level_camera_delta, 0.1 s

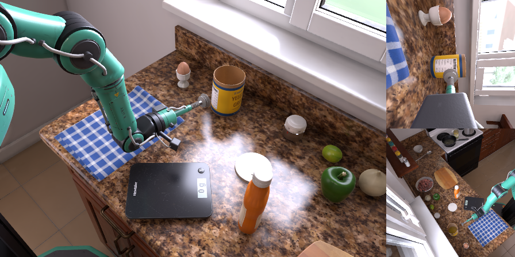R 52 683 738, 76 11 64, 8 -99 7, 40. Camera 769, 2 74 67, 100 -2 0

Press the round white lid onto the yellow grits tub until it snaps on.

R513503511501500500460
